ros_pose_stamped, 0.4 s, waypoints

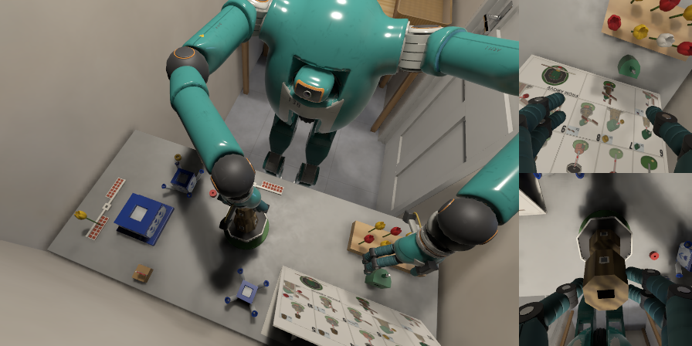R 533 -68 223, -16 0 -99, -2 -100 0, 42, tips 0 -30 145, 12 30 147, -12 29 147. L 563 304 229, 19 2 -98, -24 97 -3, 94, tips 0 56 145, 12 -55 147, -12 -55 147. Base. Camera 737 25 832, -44 -13 -89, -34 94 3
right_pose: {position: {x: 0.5326, y: -0.0683, z: 0.2225}, orientation: {x: -0.997, y: 0.010, z: 0.082, w: 0.001}}
right_gripper: {position: 0.0422}
right_thumb: {thumb_x: 0.0000, thumb_y: -0.0297, thumb_z: 0.1455}
right_index: {index_x: 0.0115, index_y: 0.0301, index_z: 0.1467}
right_middle: {middle_x: -0.0115, middle_y: 0.0290, middle_z: 0.1468}
left_pose: {position: {x: 0.5630, y: 0.3042, z: 0.2285}, orientation: {x: -0.121, y: 0.988, z: -0.003, w: 0.096}}
left_gripper: {position: 0.0937}
left_thumb: {thumb_x: 0.0000, thumb_y: 0.0561, thumb_z: 0.1453}
left_index: {index_x: 0.0115, index_y: -0.0549, index_z: 0.1466}
left_middle: {middle_x: -0.0115, middle_y: -0.0546, middle_z: 0.1466}
base: {forward: 0.0000, left: 0.0000, turn_left: 0.000}

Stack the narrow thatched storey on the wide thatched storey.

right_pose: {position: {x: 0.5332, y: -0.0687, z: 0.1818}, orientation: {x: -0.997, y: 0.010, z: 0.081, w: 0.001}}
right_gripper: {position: 0.0277}
right_thumb: {thumb_x: 0.0000, thumb_y: -0.0145, thumb_z: 0.1406}
right_index: {index_x: 0.0115, index_y: 0.0165, index_z: 0.1437}
right_middle: {middle_x: -0.0115, middle_y: 0.0166, middle_z: 0.1440}
left_pose: {position: {x: 0.5631, y: 0.3043, z: 0.2286}, orientation: {x: -0.121, y: 0.988, z: -0.003, w: 0.096}}
left_gripper: {position: 0.0947}
left_thumb: {thumb_x: 0.0000, thumb_y: 0.0563, thumb_z: 0.1452}
left_index: {index_x: 0.0115, index_y: -0.0552, index_z: 0.1465}
